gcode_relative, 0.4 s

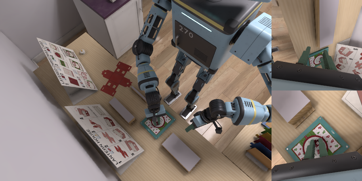R 487 124 838, 21 37 -91, 87 -50 0, 14. L 395 288 922, 50 -16 -85, 81 -26 53, 40. Camera 705 331 1974, -22 -36 -91, -73 68 -10

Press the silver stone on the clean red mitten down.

T1 G91 G1 X-7.6 Y5.8 Z2.5
